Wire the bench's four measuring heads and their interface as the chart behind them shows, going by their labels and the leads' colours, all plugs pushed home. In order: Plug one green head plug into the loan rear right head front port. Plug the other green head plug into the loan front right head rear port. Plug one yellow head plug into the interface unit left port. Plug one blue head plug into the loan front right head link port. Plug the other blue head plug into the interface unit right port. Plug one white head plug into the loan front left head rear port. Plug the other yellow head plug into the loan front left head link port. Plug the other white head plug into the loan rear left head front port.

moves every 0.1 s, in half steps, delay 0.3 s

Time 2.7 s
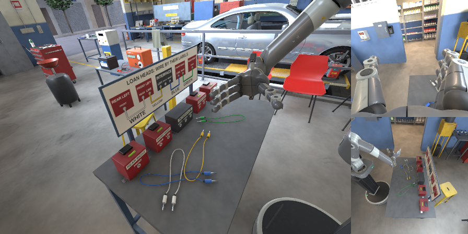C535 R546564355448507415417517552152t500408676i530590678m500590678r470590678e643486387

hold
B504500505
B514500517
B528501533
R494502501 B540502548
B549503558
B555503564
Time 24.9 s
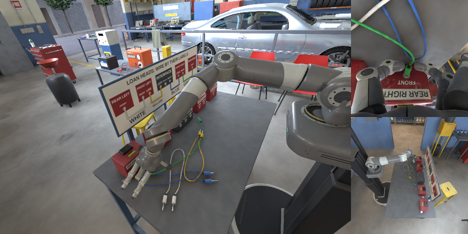C535 R450658365465593513453495412022t500477658i530624657m500521660r470621660e546554412

Rt500503500m500495500
Rt500503500m500495500
Rt500499500m500495500
Rm500495500
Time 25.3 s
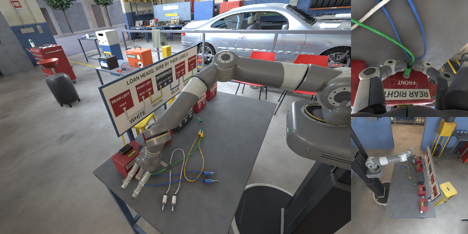C535 R450658365465593513453495412011t500481658i530624657m500515660r470622660e546554412

R500500500m500494499
Rm500494499
Rt500502499m500498499
Rt500504498i500498502m500496497r500502498
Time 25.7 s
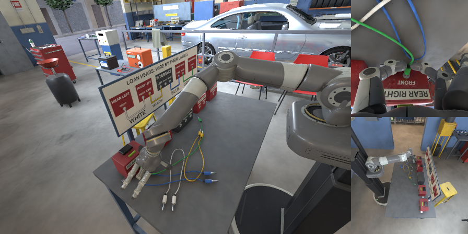C535 R450658364465593513453495412007t500481658i530624657m500511661r470622660e546554412

Rt500506498i500494505m500493496r500498502
Rt500506497i500493506m500491495r500494505
Rt500506497i500492506r500492507
Rt500506497i500492506m500491495r500492506
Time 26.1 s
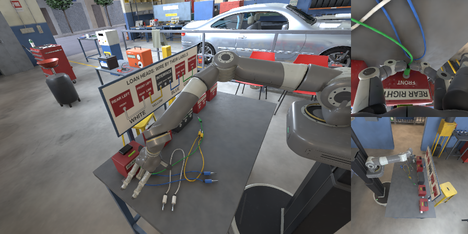C535 R450658364465593513453495412005t500481658i530623658m500510660r470621660e545554412

Ri500492506r500493505
R498500501i500492505m500490495r500494504
R497500503t500506497i500492505r500495504
R493500505i500492505r500496503
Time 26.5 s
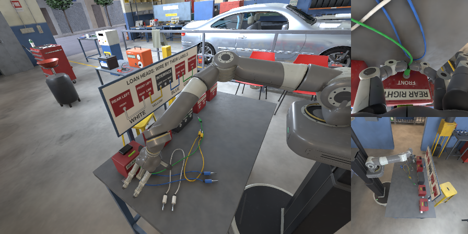C535 R450658365465593513453495412004t500482658i530614665m500509660r470612667e546554412

R488500508i500492505r500498501
R485500512i500492504r500500499
R484498514i500493503
R479498518i500495502r500498501
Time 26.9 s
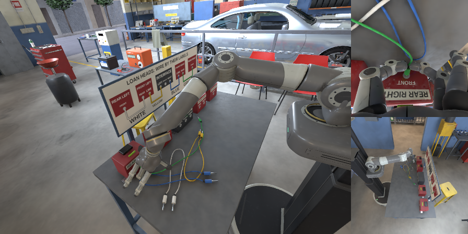C535 R450658365465593513453495412003t500483658i530604671m500509660r470607671e545554412

R475500519i500496502r500493504
R474500522
R481500517
R484498514
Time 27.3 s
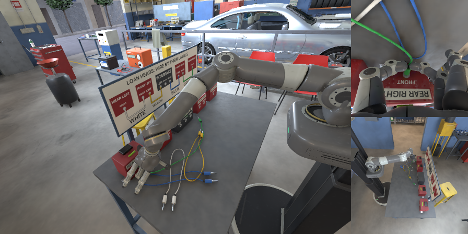C535 R449658365465593513452495412003t500483657i530597675m500509660r470606671e545555411

R486498514r500498501
R493498509
R499498504
R501500504
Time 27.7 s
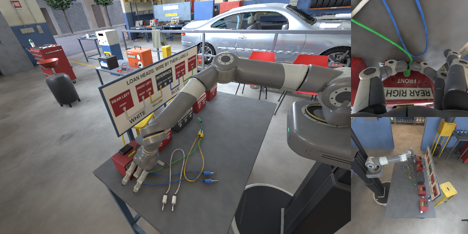C535 R447658367465593513452495412003t500483657i530594677m500509660r470600675e545555410

R499500504
hold
hold
R499500504t500505498i500503498m500492496r500501499
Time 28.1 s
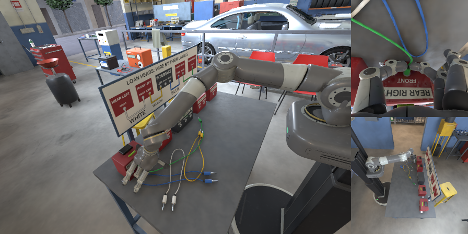C535 R447658366465593513453495412003t500483657i530594677m500509660r470598675e545555411

R499498503t500500499i500515492m500500498r500512493
Rt500494501i500522488m500510500r500521487
R501496502t500492501i500520488m500513500r500522485
R504484499t500492501i500516489m500512500r500513490e502498506
R511470494t500495500i500507494m500507500r500506495
R521458495500498500500t500498499i500505496m500502500r500505496
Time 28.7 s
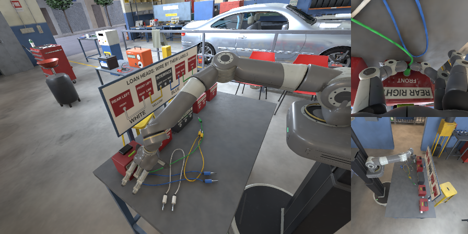C535 R447658367465593513453495412007t500482657i530607670m500512660r470609669e545555411

R534448499498496501500i500505496
R552448515496494501500r500504497
R569454533495490504500i500504496r500503497e558456573
R579464550496488506500t500501501e573462587
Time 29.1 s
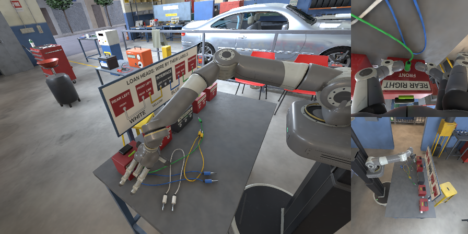C535 R449652366465593513453494412025t500475658i530619662m500523660r470621660e547551413

R582472564496488506500i500504497e584466587
R577482573500490506500i500503497e587470579
R573492580505490507500i500503497e585474567
R567498582508490506500e581472554
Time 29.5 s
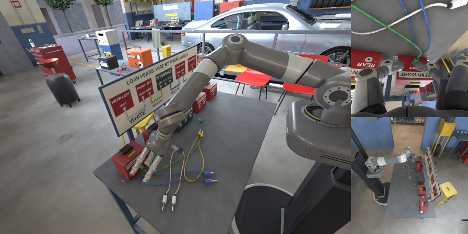C535 R464642372460591508460490409025t500475657i530621660m500523660r470624657e559540428

R566502585512492504500e577472545
R564502585513492500500e571470532
R562500586513492495500e567466523
R562500586514492493500e565466517
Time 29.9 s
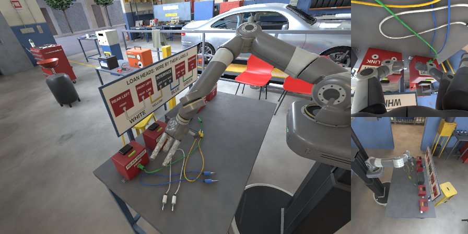C535 R480639389454589507468491406024t500475658i530624657m500523660r470625657e578534443

R562500586514492493500e564466513
R562500584514492493500e560466508
R562500584514492491500e561466506
R562500586514492491500e560468502
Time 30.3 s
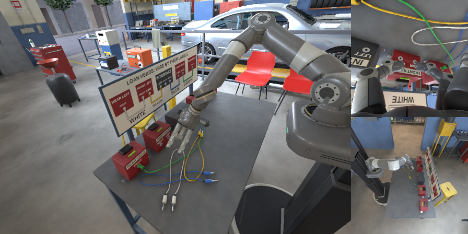C535 R494639409455588513475501403024t500475658i530624657m500523660r470625657e594527449

R562500586512490492500e559468498
R562500586505488485500e558470496
R560500587496488478500e554480498
R554502581489488476500e548496504
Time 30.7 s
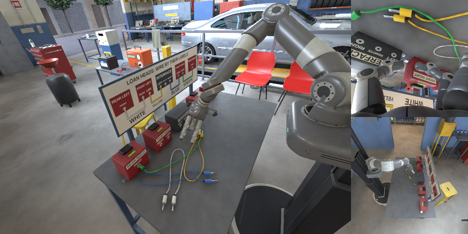C535 R506639426458589518481511402024t500475658i530624657m500523660r470625657e608520451

R548504574486488479500e543512513
R543510574484488480500e538530523
R543516578480488479500e527546529
R540526577478488480500e515556531
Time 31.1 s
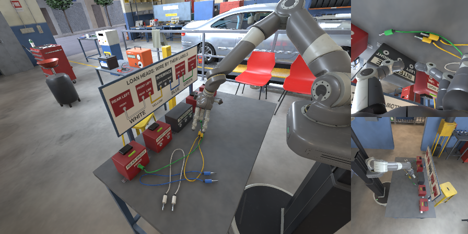C535 R522639447470594515494514401024t500475658i530624657m500523660r470625657e621515451

R532536572481488483500e502560529
R526542563485490486500e492558524
R519544548490494491500e487548517
R513540531496496495500e489534512
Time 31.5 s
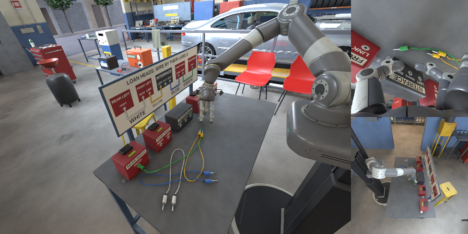C535 R532643464483599498505499400024t500476658i530624657m500523660r470625657e628524457

R505520513
hold
hold
R500500500
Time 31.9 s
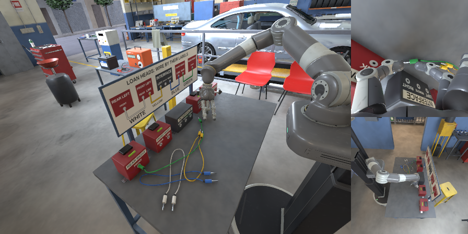C535 R536652475491599489510490401024t500476658i530624657m500523660r470625657e627535461

R497498499500508500500
R490492489500530506500
R483488481503550509500
R483490481504558511500e502456482
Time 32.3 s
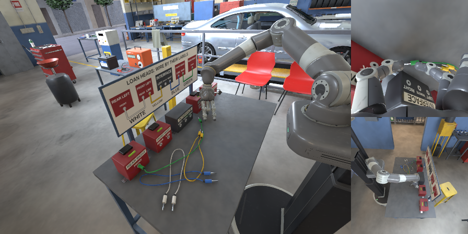C535 R537653475491599489510490401024t500476658i530624657m500523660r470625657e626536461

R483492481507560513500e479432469
R483494483507558513500e452416455
R485496482508554510500e431414444
R486504484507548508500e416426436
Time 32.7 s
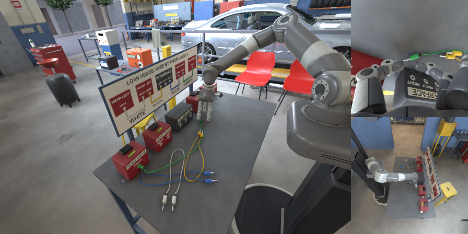C535 R534651472484599494483491402024t500476658i530624657m500523660r470625657e627530459

R485512486506542506500e410444438
R488510491506528504500
R496502495
R502498499500502500500
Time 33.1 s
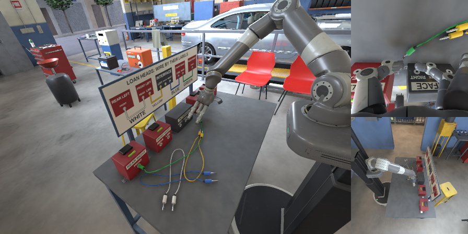C535 R530651469476597510440493420024t500476658i530624657m500523660r470625657e613512447

hold
hold
R499514498
R500534500501498502500
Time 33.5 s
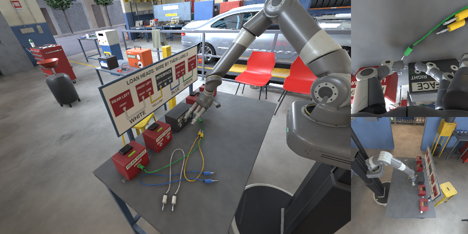C535 R528652468476596515430494428024t500476658i530624657m500523660r470625657e605508442

R498546501
R498546501
R500538500
R500528500
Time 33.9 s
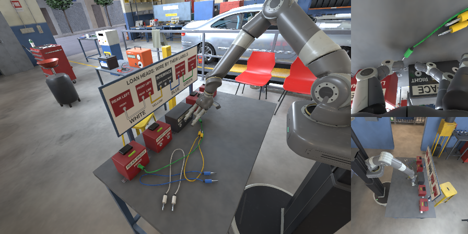C535 R528655468475596515431493428024t500476658i530624657m500523660r470625657e603510443

R507518495
R518510491
R531504485
R542502481e486474473
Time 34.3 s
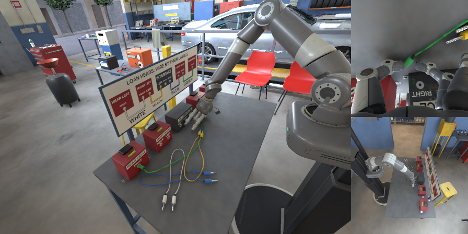C535 R528664467475596515431493428024t500476658i530624657m500523660r470625657e597515444

R547502477e495476479
R548500479e527488505
R548500479
R545500482
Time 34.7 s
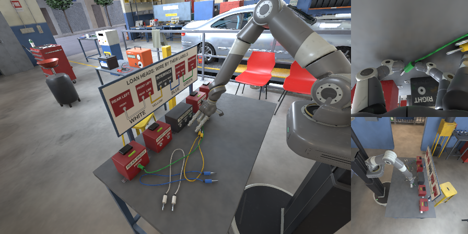C535 R534666465475596515431493428024t500476658i530624657m500523660r470625657e594511439

R536502483
R519502489
hold
hold
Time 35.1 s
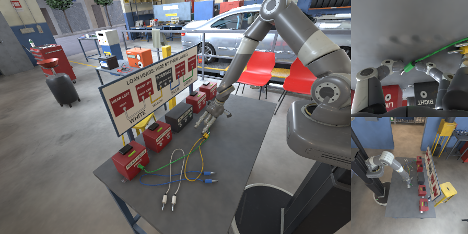C535 R545666460475596515431493428024t500476658i530625657m500523660r470625657e603510443

R500500500
hold
hold
hold
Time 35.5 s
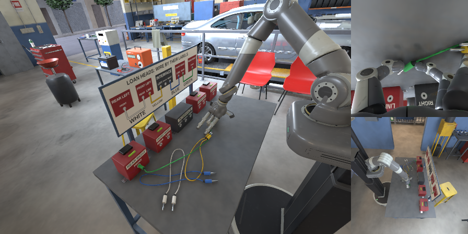C535 R547666459475596515431493428024t500476658i530625657m500523660r470625657e606510444

R500480500500502500500
R500462500499508498500
R499466498497518497500e471462455
R497480497494526496500e491484480
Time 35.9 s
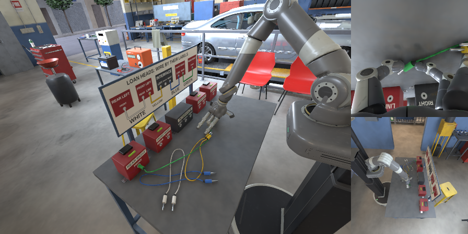C535 R547666459475596515431493428024t500476658i530625657m500523660r470625657e606510444

R498486501492530494500e511498500
R500486500489534493500e518502509
R497482497487542494500e519502512
R496480495485550495500e519504512
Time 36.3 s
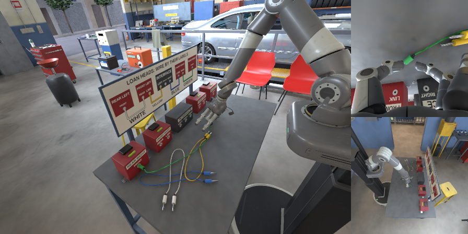C535 R547659458479596516422493437024t500476658i530625657m500523660r470625657e603503437

R497480497483554495500e520504510
R497484499484550497500e516506509
R497490497487542500500e512506511
R497498497492530501500
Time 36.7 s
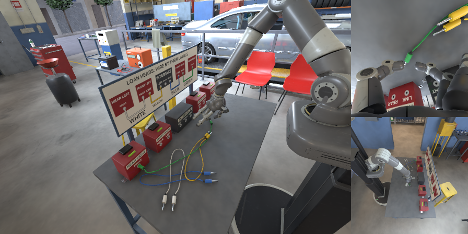C535 R547655458488599512406492466024t500476658i530625657m500523660r470625657e607503438

R497500499496514499500
hold
R500500500
hold
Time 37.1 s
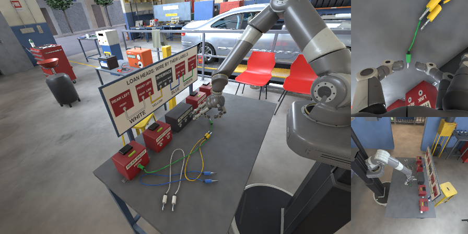C535 R546653457491599506400491499024t500476658i530625657m500523660r470625657e609504440

hold
R500522500500486500500
R501546502498474501500
R499554503498476501500
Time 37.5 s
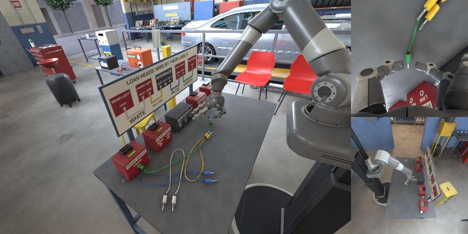C535 R546653457492600505400492501024t500476658i530625657m500523660r470625657e609504440

R499550503501482502500
R500538500
R502526499500498500500
R503514501
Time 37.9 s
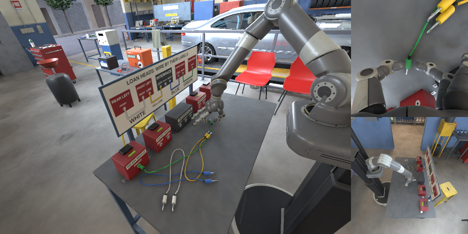C535 R546662458491600503402491485024t500476658i530625657m500523660r470625657e608511445

Rt500499501
Rt500498502
hold
Rt500501502m500496500
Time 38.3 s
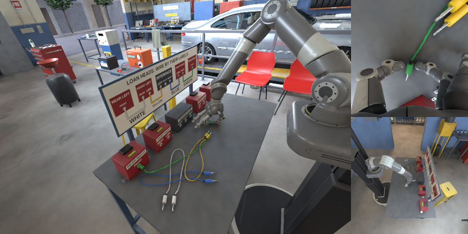C535 R546667458491600503402492482023t500477656i530625657m500523660r470625657e605514447

R498504501t500502502m500495500
Rt500503502
Rm500495500
Rt500502502m500495500
Rt500502501m500495500
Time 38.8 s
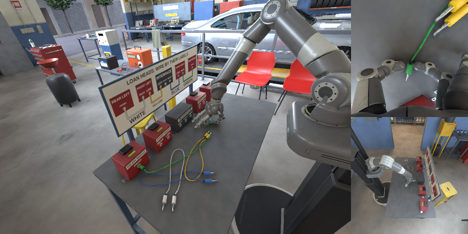C535 R546667458491600503402492483018t500478656i530625657m500519660r470625657e605514447

R497504499t500498501m500499500
Rt500502499i500496503m500494496r500496503
Rt500506497i500493506m500487492r500493506
Rt500509496i500493506m500484490r500493506
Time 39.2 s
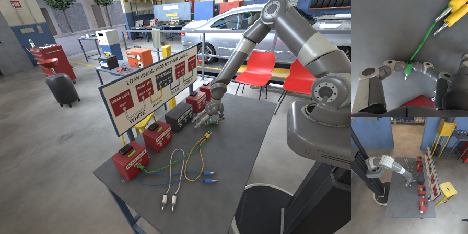C535 R546667458491600503402492482012t500480657i530625657m500516660r470625657e605514447

Ri500492506m500485492r500492506
Rt500510497i500492506m500485493r500492506
Ri500492506r500492506
Ri500492505m500484492r500492505
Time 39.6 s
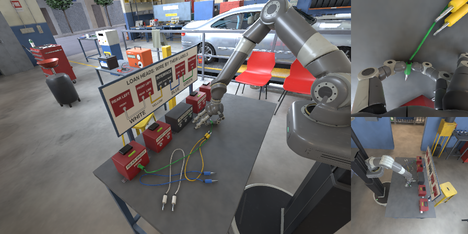C535 R546667458491600503402492482010t500481655i530619661m500514658r470619661e605515447

Ri500492505r500492505
Rt500509496i500492505r500492505
Ri500492505r500492505
Ri500492505r500492504
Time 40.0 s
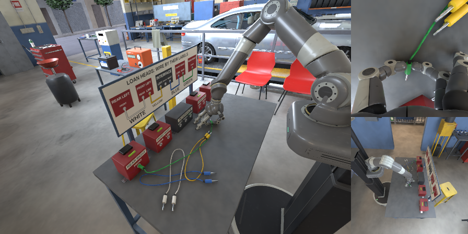C535 R546667458491600503402491482009t500482656i530610668m500514659r470610668e605514447

hold
Ri500492504
R502504499501500497500i500493504r500494503
hold
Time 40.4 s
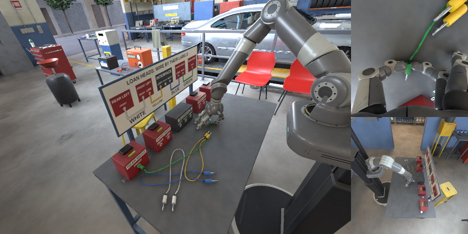C535 R546667458489599503402490482009t500482656i530606671m500514659r470602673e605515447

Ri500493504r500494503
R503502501
R504492499
R504478499
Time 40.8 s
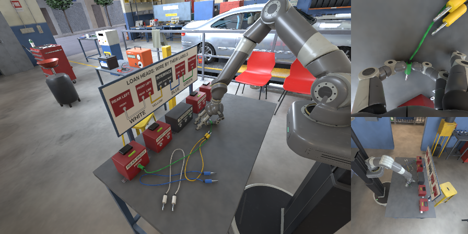C535 R545667458489599503402489482009t500482656i530605672m500514659r470600674e605514447

R499460496501498497500
R493444492504496501500
R481432481511492507500t500511495i500498501m500484491e508444457
R469430466515488512500
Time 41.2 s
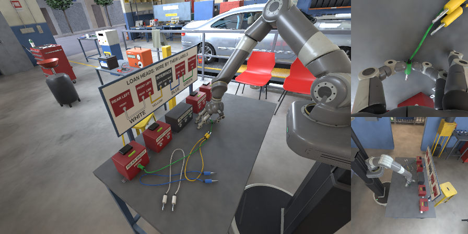C535 R546663458490599503402490482009t500482656i530599675m500513659r470596676e606513446

R465440461518486515500
R465452461520486514500
R466462463517488513500
R472474470510490511500
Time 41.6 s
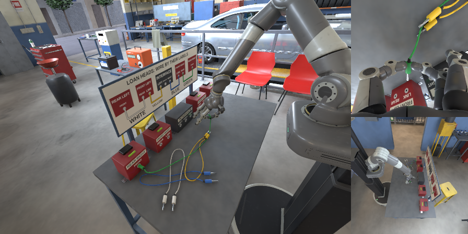C535 R541649453482598511405486474008t500482657i530597676m500513660r470595676e608501437

R481486477507492508500e484484466
R483492483506494506500e499494490
R482492479507494508500e512502509
R479490478507492508500e520504521
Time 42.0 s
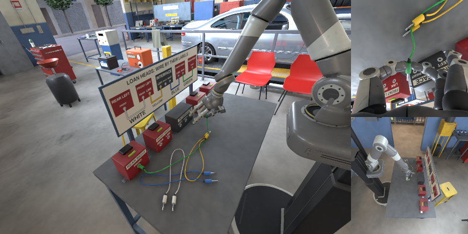C535 R534641445472594520409481464008t500482657i530597676m500513660r470595676e599490419

R468488469506488506500e515508524
R446490449506480504500
R429492432505472502500
R422496424504468501500
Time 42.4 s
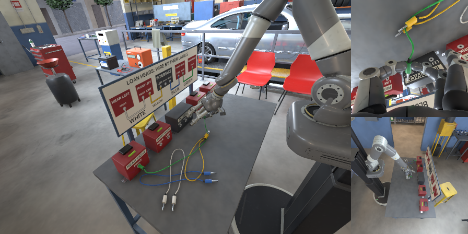C535 R529639440466591523412478457008t500482657i530597676m500513660r470595676e601489419

R422498424504468501500
R423500425504470501500
R432500435504474499500
R452502455500482494500e466510482
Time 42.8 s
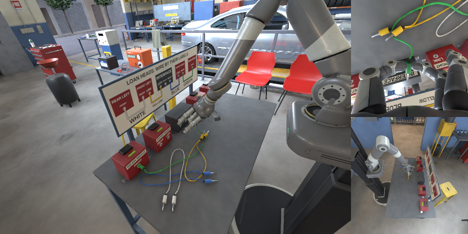C535 R513638425460590518424479438008t500482657i530597676m500513660r470595676e595491418

R468500471497488491500e482514502
R472502476496490489500e488522521
R472504476496490489500
R463508468495486485500
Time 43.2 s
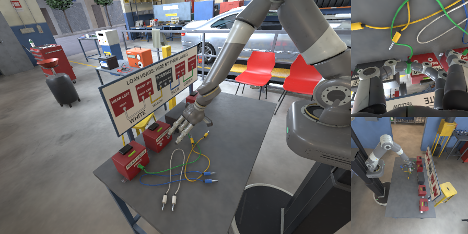C535 R500638412461591513435483426008t500482657i530597676m500513660r470595676e585494413

R456512460493484479500
R450522456491484474500
R445534454492482471500
R449544457493482473500
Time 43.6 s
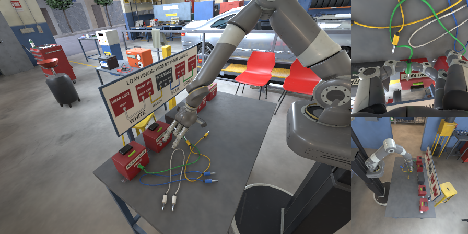C535 R493640406470595506440487421008t500482657i530597676m500513660r470595676e581501418

R460554470495486480500
R472554487496492489500
R483546500
R491532505
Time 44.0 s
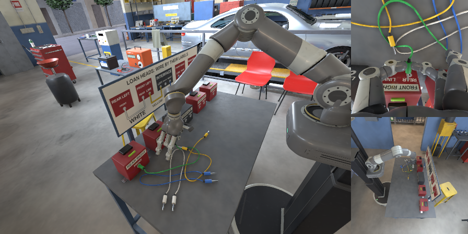C535 R484647397489599499448493415008t500482657i530597676m500513660r470595676e567518422

R497514503t500511493m500484491
hold
hold
hold
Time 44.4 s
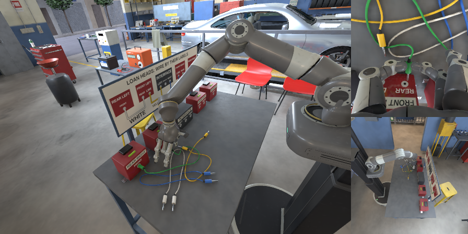C535 R479657395494600496451494413008t500482657i530597676m500513660r470595676e559529422

hold
R497498503499504496500
R495498504495508493500
R495500504495510491500
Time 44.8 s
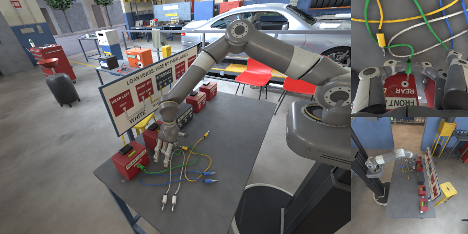C535 R479657395494600497451494413008t500482657i530597676m500513660r470595676e559529422

R495500504495512491500
R491498505
R488498508
R489500510e498514507
